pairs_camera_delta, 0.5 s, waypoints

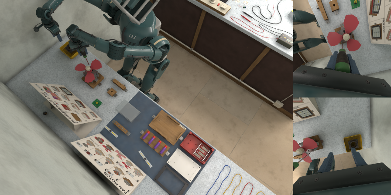R -602 -406 1411, 0 40 91, -76 -59 26, 56. L -415 -293 1376, 1 40 92, -95 29 -12, 29. Base. Camera 1422, 0 -40 -92

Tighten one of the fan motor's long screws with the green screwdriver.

R: position x=+0 y=+0 z=-1 rotation rx=+0.2 ry=-0.1 rz=-0.3 | L: position x=+0 y=+9 z=+21 rotation rx=+0.0 ry=-1.4 rz=-3.2 grip=-28 | base forward=+0 left=+0 turn_left=+0.0
